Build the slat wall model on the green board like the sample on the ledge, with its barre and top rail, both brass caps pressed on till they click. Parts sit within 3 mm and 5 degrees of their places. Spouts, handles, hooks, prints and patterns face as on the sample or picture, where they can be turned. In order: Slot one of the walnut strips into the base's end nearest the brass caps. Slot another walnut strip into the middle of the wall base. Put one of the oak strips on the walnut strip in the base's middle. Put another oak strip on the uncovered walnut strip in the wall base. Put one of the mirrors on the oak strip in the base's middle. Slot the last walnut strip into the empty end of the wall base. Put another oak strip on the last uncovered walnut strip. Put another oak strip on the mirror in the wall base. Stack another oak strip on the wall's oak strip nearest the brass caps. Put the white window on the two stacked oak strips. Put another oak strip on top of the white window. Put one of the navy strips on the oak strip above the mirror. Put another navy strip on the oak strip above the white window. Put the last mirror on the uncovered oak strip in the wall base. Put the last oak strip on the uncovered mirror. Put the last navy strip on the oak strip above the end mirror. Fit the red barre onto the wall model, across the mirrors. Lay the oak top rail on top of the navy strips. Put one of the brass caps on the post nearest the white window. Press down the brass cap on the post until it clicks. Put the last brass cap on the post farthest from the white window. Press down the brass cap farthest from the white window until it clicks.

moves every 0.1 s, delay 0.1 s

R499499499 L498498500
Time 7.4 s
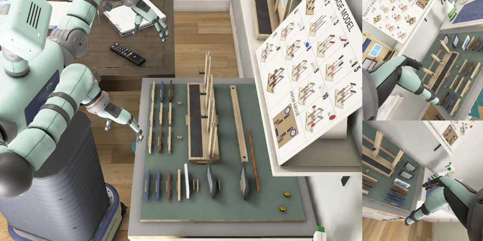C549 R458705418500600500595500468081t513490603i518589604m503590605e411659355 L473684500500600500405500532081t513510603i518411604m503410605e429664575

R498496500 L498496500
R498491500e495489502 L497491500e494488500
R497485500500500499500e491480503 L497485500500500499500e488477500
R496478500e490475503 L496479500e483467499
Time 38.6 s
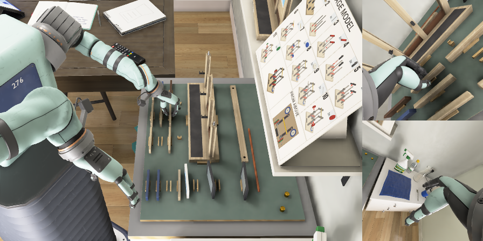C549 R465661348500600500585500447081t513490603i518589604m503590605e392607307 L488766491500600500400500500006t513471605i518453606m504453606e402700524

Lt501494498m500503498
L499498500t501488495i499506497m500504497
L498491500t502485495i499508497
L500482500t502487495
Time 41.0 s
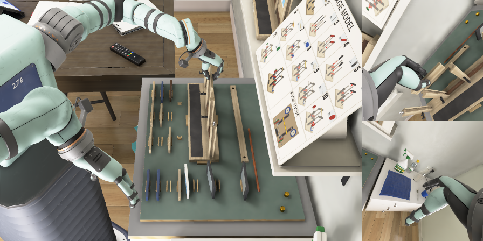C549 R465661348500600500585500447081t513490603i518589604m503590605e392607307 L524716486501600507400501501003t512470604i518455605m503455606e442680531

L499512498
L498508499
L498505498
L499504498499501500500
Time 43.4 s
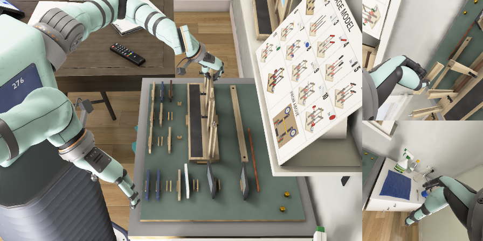C549 R465661348500600500585500447081t513490603i518589604m503590605e392607307 L524715486505597524400503507003t512470604i518455605m503455606e447675531

L498506499499498498500
L498514498498496496500
L498513498
L499509499
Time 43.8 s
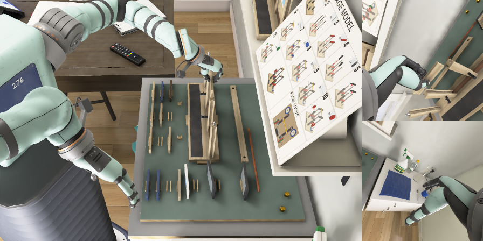C549 R465661348500600500585500447081t513490603i518589604m503590605e392607307 L524720486507597523400506503003t512470604i518455605m503455606e445679530

L499506498500500499500
L498504498
L498504499498500500500
L499504500497500500500
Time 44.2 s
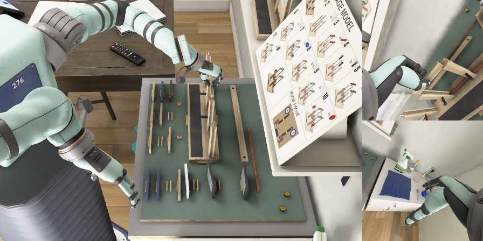C549 R465661348500600500585500447081t513490603i518589604m503590605e392607307 L524723485508597522400507503003t512470604i518455605m503455606e445681530

L499505501496500500500
L498506502495500500500
hold
L499499500499500499500
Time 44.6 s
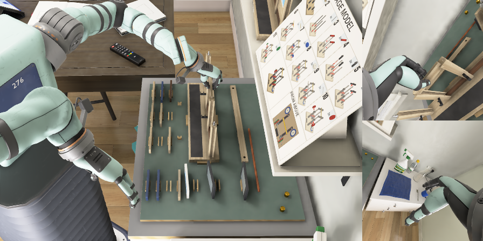C549 R465661348500600500585500447081t513490603i518589604m503590605e392607307 L524726485507598516400507502003t512470604i518455605m503455606e443683530

hold
hold
L498506500
L498515500
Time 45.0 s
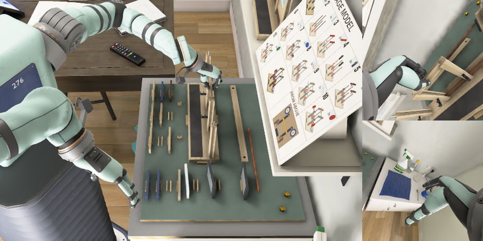C549 R465661348500600500585500447081t513490603i518589604m503590605e392607307 L524726486508598516400508502003t512470604i518455605m503455606e442684530

L499526500
L499535499499500500500
L498539499
L498539500
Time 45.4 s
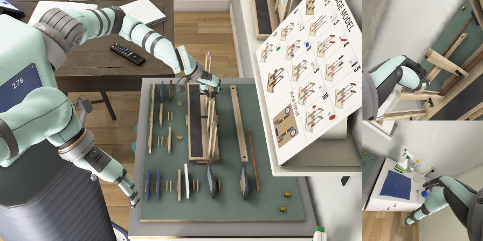C549 R465661348500600500585500447081t513490603i518589604m503590605e392607307 L524740486508599515400507502003t512470604i518455605m503455606e440692526

L499535500
L499529500
L499517500
L498506500t502486496
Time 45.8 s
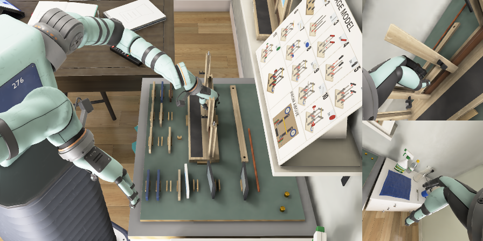C549 R465661348500600500585500447081t513490603i518589604m503590605e392607307 L524755486508599515400507502003t512470604i518455605m503455606e438698522

L498500500
hold
hold
L499499500t501490496i499506497m501505497
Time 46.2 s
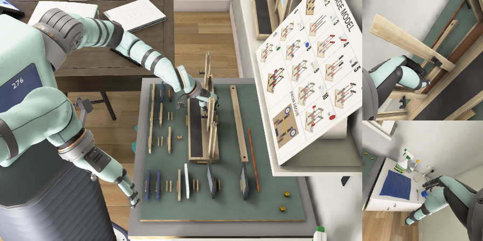C549 R465661348500600500585500447081t513490603i518589604m503590605e392607307 L524756486508599515400508502003t512470605i518455605m503455606e438699522

Lt500497499i499502499m500502499
Lt500501500i500499500m500499500
Lt500501500i500499500m500499500
L499497499t500502500i501498500m500498500
L499494499t500502500i500498500m500497500
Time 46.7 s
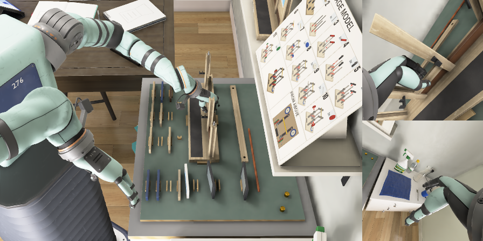C549 R465661348500600500585500447081t513490603i518589604m503590605e392607307 L524756486508599515400507502006t512472605i518453605m503453606e438699522

L499486500t500505500i500494500m500493500
L497480500t500507500i500491500m500491500
L486482499498500501500t501504500e494489510
L474488496497499501500i499495500e485491511
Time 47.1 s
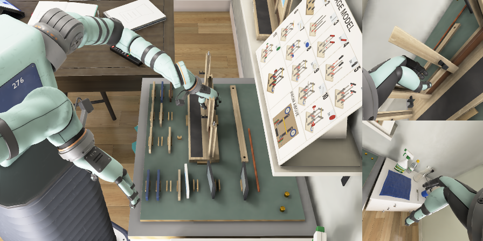C549 R465661348500600500585500447081t513490603i518589604m503590605e392607307 L522750485507599513400507502020t512478605i519445605m503445606e437695525

L464495490497499502500
L459502483496500502500
L459507477495500502500
L461510473495499503500
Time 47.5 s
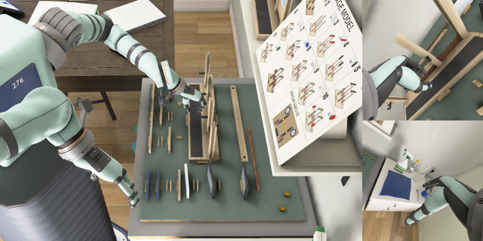C549 R465661348500600500585500447081t513490603i518589604m503590605e392607307 L505751479505600508400505501022t513478605i517443605m503443606e426697526

L464513470495499503500
L468515469496499502500
L473515472497500502500
L478514476497500502500e490513488
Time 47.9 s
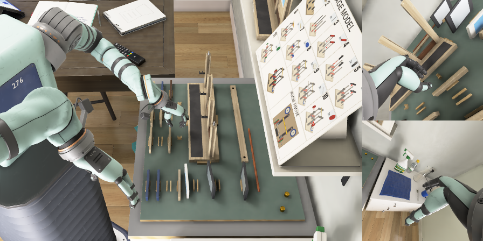C549 R465661348500600500585500447081t513490603i518589604m503590605e392607307 L491758466501600502400501500022t513478605i517443605m503443606e417706520

L486509486
L494504495
L498500499
hold
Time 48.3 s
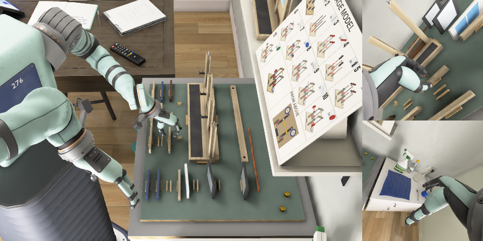C549 R465661348500600500585500447081t513490603i518589604m503590605e392607307 L488761462500600500400500499022t513478605i517443605m503443606e416708518

hold
L499506499t500496500i500502500m500504499
L499513497t500494500i500504500m500506499
L500512498t500494500i500504500
L499508500t500495500i500505500m500505500
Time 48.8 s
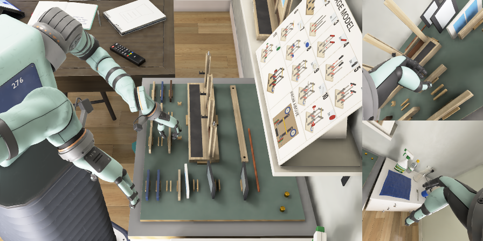C549 R465661348500600500585500447081t513490603i518589604m503590605e392607307 L488765461500600500400500500015t513474605i517446605m503447605e416709517

L499503500t500495500i500505500m500504500
L499500500t500495500i500505500m500505500
Lt500495500i500505500m500505500
Lt499500500i500505500m501500500
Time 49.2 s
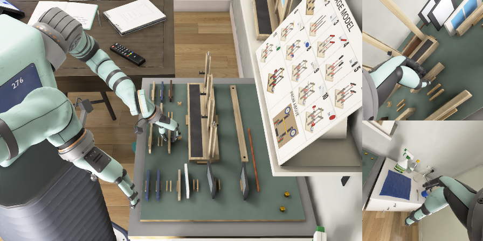C549 R465661348500600500585500447081t513490603i518589604m503590605e392607307 L488767461500600500400500500006t513469605i517451605m503452605e416710516

Lt500497499i500501499m500501499
L499497500t500492497i500503498m500503498
L499491500t501486495i500506497m500505498
L500483500t501485494i500508497m500506498
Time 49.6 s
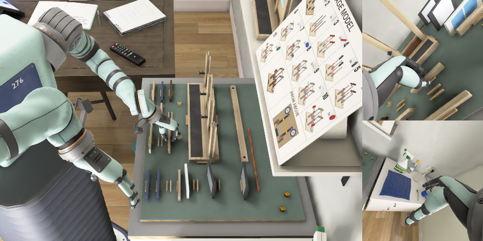C549 R465661348500600500585500447081t513490603i518589604m503590605e392607307 L488766461500600500400500499004t513468605i518452605m503452605e416709517

L506474499t501486495i499509497
L514467499e517496504
L521462499501501500500e526496503
L526459500502501500500e530497500
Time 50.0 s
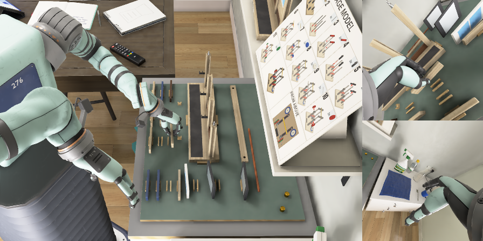C549 R465661348500600500585500447081t513490603i518589604m503590605e392607307 L492754461500600500400500500003t513468604i517452605m503453605e422708518

L528458499502500500500e533497497
L528458499502500500500
L528458499502500499500
L527458499502500499500
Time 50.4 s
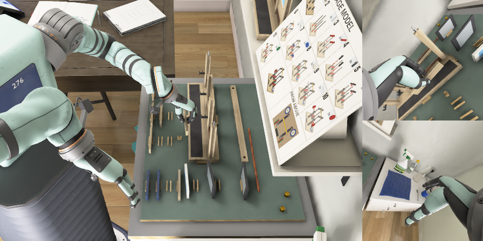C549 R465661348500600500585500447081t513490603i518589604m503590605e392607307 L505737461500600503400500500003t513468604i517452605m503453605e437706516

L528459499502500500500
L528461498502500500500
L527468495
L524476494501500499500
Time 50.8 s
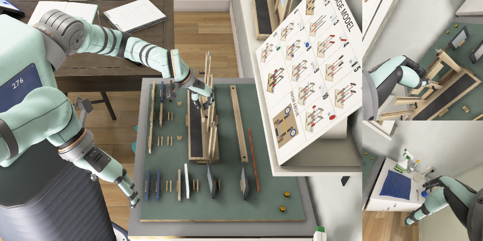C549 R465661348500600500585500447081t513490603i518589604m503590605e392607307 L516722460500600506400500500003t513468604i517452605m503453605e450702513

L514487495
L505495497
hold
hold
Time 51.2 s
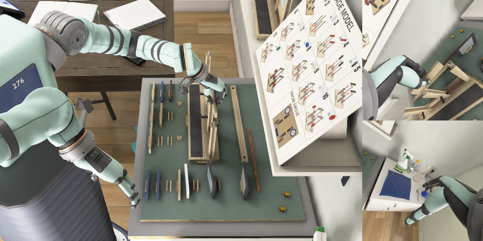C549 R465661348500600500585500447081t513490603i518589604m503590605e392607307 L524716458500600507400500500003t513468604i517452605m503453605e458699510

hold
hold
L498502499501502500500
L498506498501505500500
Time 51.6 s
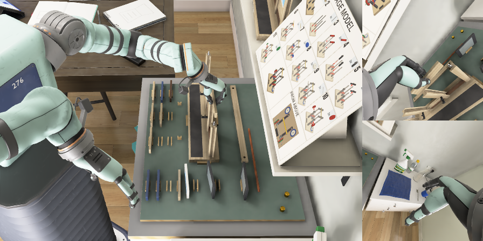C549 R465661348500600500585500447081t513490603i518589604m503590605e392607307 L524716458500600507400500501003t513468604i517452605m503453605e457700510

L498507498501506499500
L497507498501505499500
L497507499501503500500
L498507499
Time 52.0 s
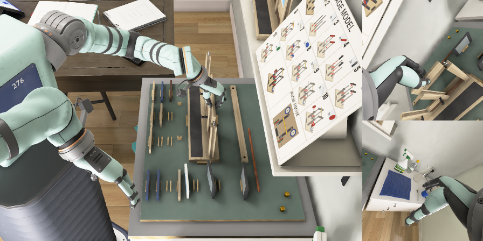C549 R465661348500600500585500447081t513490603i518589604m503590605e392607307 L523720458502600508400501509003t513468604i517452605m503453605e455701511

L499505498
L499504498499500500500
L499504499498500500500
L499505500497500500500
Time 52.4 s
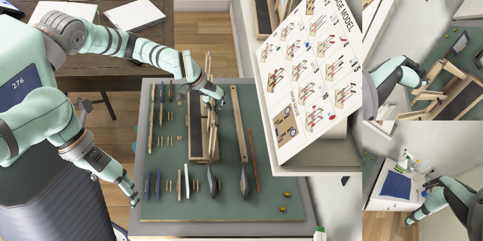C549 R465661348500600500585500447081t513490603i518589604m503590605e392607307 L523723457501600508400500509003t513468604i517452605m503453605e454702511

L498506501496500499500
L498505502495500499500
L499502501t500487495m501505497
L499500500499500500500
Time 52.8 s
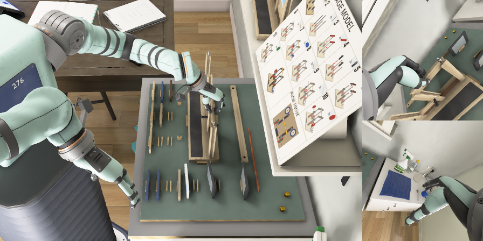C549 R465661348500600500585500447081t513490603i518589604m503590605e392607307 L523726457502600502400501509003t513467604i517452605m503453605e451703511

hold
hold
L498506500
L498515500
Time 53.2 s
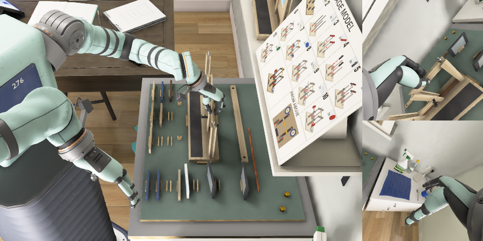C549 R465661348500600500585500447081t513490603i518589604m503590605e392607307 L524726457502600501400502509003t513467604i517452605m504453605e450704511

L498526500
L499535500
L499540500
L498539500
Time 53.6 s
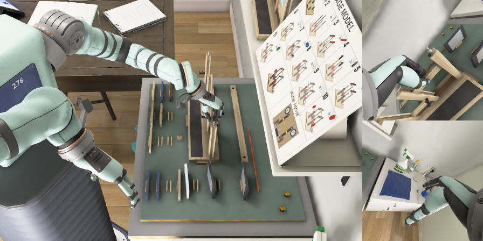C549 R465661348500600500585500447081t513490603i518589604m503590605e392607307 L524740458501600501400501509003t513467604i517452605m504453605e445708510

L498535500
L498529499499500500500
L498517500
L499507500
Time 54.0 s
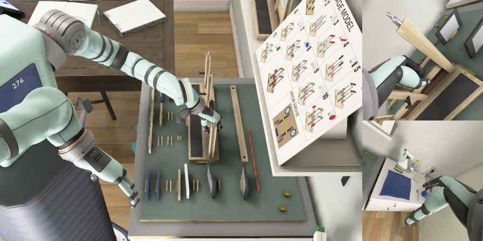C549 R465661348500600500585500447081t513490603i518589604m503590605e392607307 L523755457501600501400501509003t513467604i517452605m504453605e442711507

hold
hold
hold
hold
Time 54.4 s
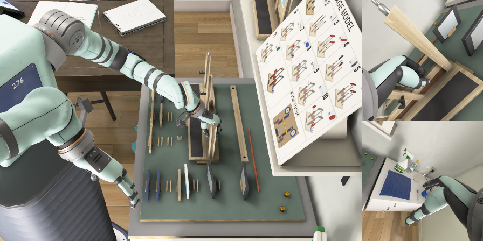C549 R465661348500600500585500447081t513490603i518589604m503590605e392607307 L523756457501600500400501509003t513467604i517452605m504453605e442712507

Lt500491497i500507497m500504498
L498499500t500497499i500502499m500501499
Lt500501500i500499500m500499500
L499498500t500501500i500499500m500499500
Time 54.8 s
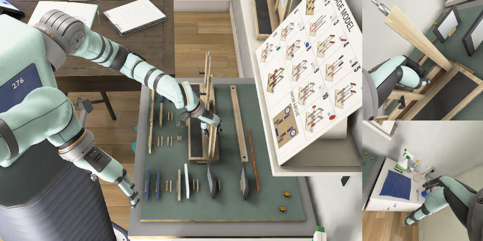C549 R465661348500600500585500447081t513490603i518589604m503590605e392607307 L523756457501600500400501509004t513468604i517451605m504452605e442712507

L499496500t500502500i500498500m500498500
L499494500t500502500i500498500m500498500
L499487499t500507500i500495500m500494500
L497480499t500508500i500494500m500494500
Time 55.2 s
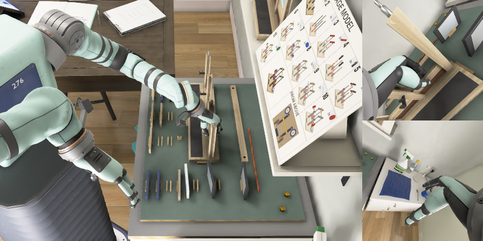C549 R465661348500600500585500447081t513490603i518589604m503590605e392607307 L523755458501600500400501509009t513470605i517449605m504450605e443711508

L487480495500499500500m500495500
L475485491500497500500m500497500
L467490486500496500500
L465495481500495500500
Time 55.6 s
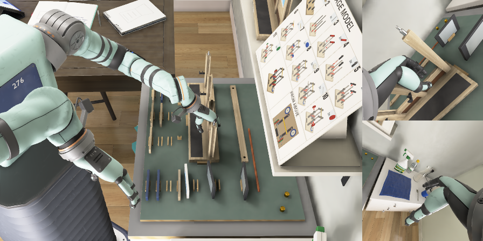C549 R465661348500600500585500447081t513490603i518589604m503590605e392607307 L516748455501600500400501506021t513477605i517443605m503444605e438713507

L474497471500494500500i501500500
L487498462500494501500
L501498455500494501500
L511498454500494501500e522513452
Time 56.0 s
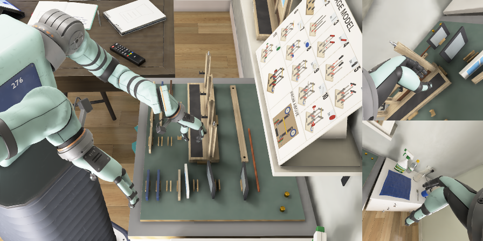C549 R465661348500600500585500447081t513490603i518589604m503590605e392607307 L507747441501600500400501497022t513478605i518443605m503443605e437722492

L520498457500494500500e527506455
L526498462500495500500
L525501468500496500500
L520504475
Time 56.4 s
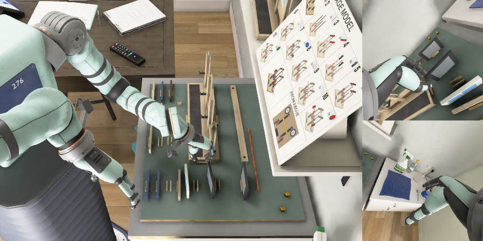C549 R465661347500600500585500447081t513490603i518589604m503590605e392607307 L517747423500600501401500489022t513478605i518443605m503443605e448723474

L512503486499499499500
L504501495
L500500499
hold
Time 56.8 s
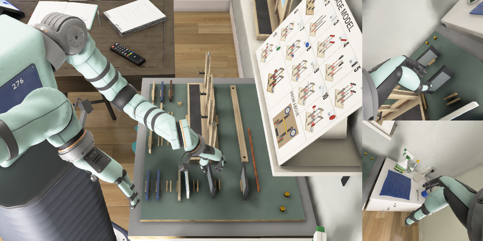C549 R465661347500600500585500447081t513490603i518589604m503590605e392607307 L522749417500600500401500487022t513478605i518443605m503443605e451722470

L499499501500500500500
hold
hold
L499498500
L499502499t500495500i500505500m500505500
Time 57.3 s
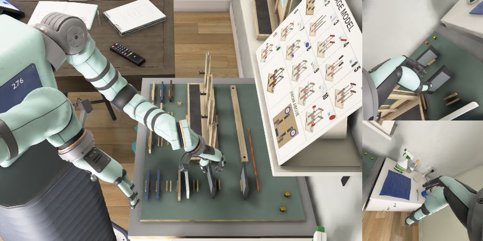C549 R465661347500600500585500447081t513490603i518589604m503590605e392607307 L522749417500600500401500487022t513478605i518443605m503443605e451722470

L500509498500499500500
L500512498t500495500i500505500m500505500
L499510499t500495500i500506500m500505500
L499506500t500496500i500505500m500505500
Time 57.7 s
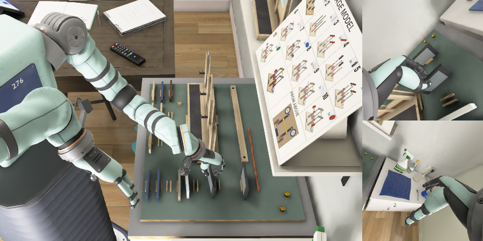C549 R465661348500600500585500447081t513490603i518589604m503590605e392607307 L522754416500600500401500486012t513473605i518448605m503448605e451722470

Lt500495500i500506500m500505500
L499499500t500495500i500506500m500505500
Lt500499500i500502500m500501500
Lt500494498i499504498m500501499
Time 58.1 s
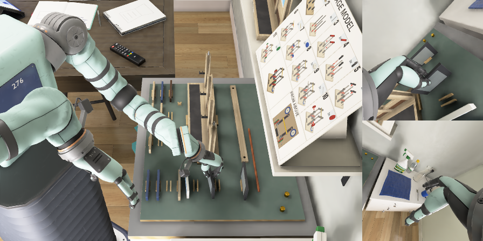C549 R465661348500600500585500447081t513490603i518589604m503590605e392607307 L522755416500600500401500486005t513471605i518454606m503453606e451722470

Lt501488495i499506496m500502498
L499495500t501485494i499508496m500504498
L499487500e503499500
L495478506i499510497m500505498e500500503
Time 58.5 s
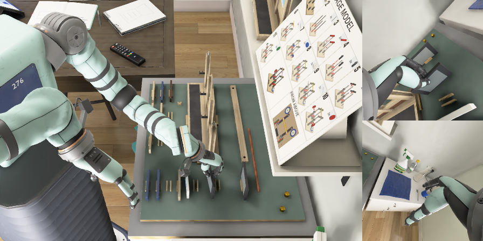C549 R465661348500600500585500447081t513490603i518589604m503590605e392607307 L522753416500600500401500486003t513468604i518453605m503453605e451722470

L487472516e492503508
L480469525501501500500i499510496
L475467531502503500500
L475466535502503500500
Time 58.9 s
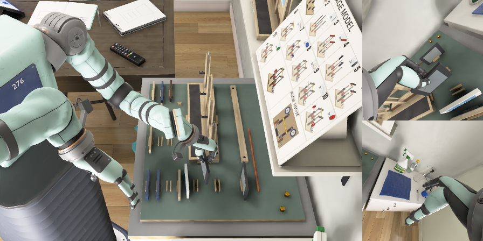C549 R465661348500600500585500447081t513490603i518589604m503590605e392607307 L514740426500600501401500488003t513469604i518454605m503453605e445724475

L480466538502503500500
L489467541502502501500e492499515
L499468543502502501500
L507469544502503501500
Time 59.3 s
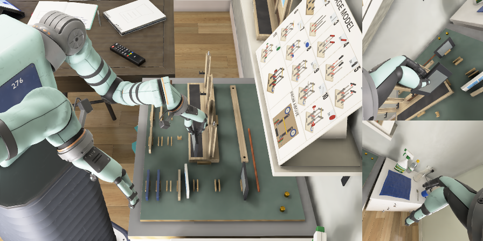C549 R465661348500600500585500447081t513490603i518589604m503590605e392607307 L509728441500600503400500492003t513469604i518454605m503453605e441725480

L510469545502503500500
L510469546502502500500e513490517
L510470546502502500500
L512471545502503500500
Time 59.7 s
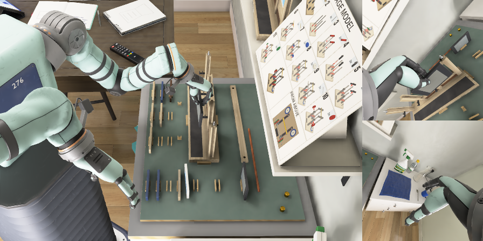C549 R465661348500600500585500447081t513490603i518589604m503590605e392607307 L515713464500600505400500497003t513469604i518454605m503453605e446720489

L514473545502503500500
L515478542
L515485536
L511491526501500499500
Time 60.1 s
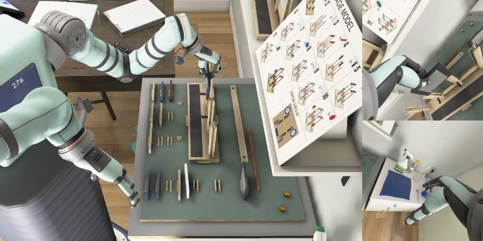C549 R465661348500600500585500447081t513490603i518589604m503590605e392607307 L522705482500600506400500500003t513469604i518454605m503453605e452713498

L505497513
L500499503501500500500
hold
L498498499
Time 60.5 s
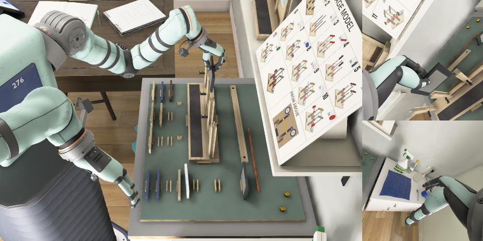C549 R465661348500600500585500447081t513490603i518589604m503590605e392607307 L524704485500600507400500500003t513469604i518454605m503453605e452712499

hold
hold
L498506498501501496500
L498513497502502494500
L498511498502501496500e487511493
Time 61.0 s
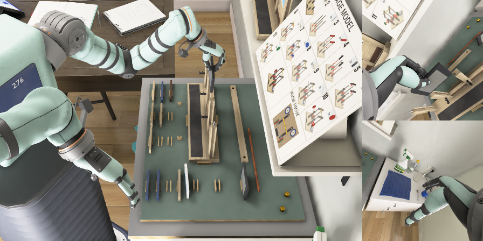C549 R465661348500600500585500447081t513490603i518589604m503590605e392607307 L524707485503600508400503501003t513469604i518454605m503453605e448715498

L498507499
L499505498500500499500
L499504498
L498504500498500500500
